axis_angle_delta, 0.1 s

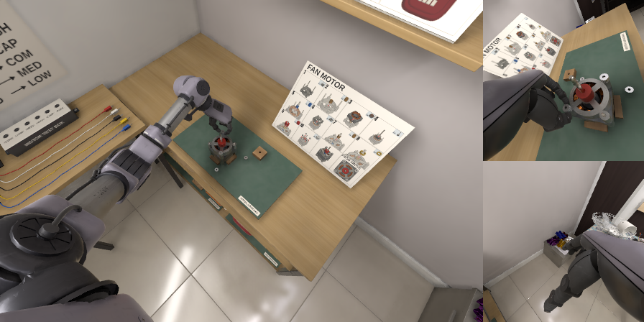R 402 -362 246, 31 14 -94, 39 -92 -1, 96, tips 15 -12 123, 26 105 124, 5 106 125, -16 106 122, -40 102 103. L 521 444 103, -1 1 -100, -57 82 2, 6, tips 15 -33 123, 22 -62 124, 5 -45 63, -12 -43 55, -28 -40 51. Base. Head 43 63. Camera 206 43 833, 33 31 -89, 68 -73 0

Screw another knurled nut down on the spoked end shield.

right position: 0.1 0.0 0.0; rotation: -0.87 -0.38 -0.33 0.1
left position: 0.0 0.0 0.0; rotation: -0.02 -0.04 1.00 24.6; gripper: 0.6; thumb: 0.0 0.1 0.0; index: 0.0 0.1 0.0; middle: 0.0 0.1 0.1; ring: 0.0 0.1 0.1; little: 0.0 0.0 0.0
base: 0.0 0.0 0.0
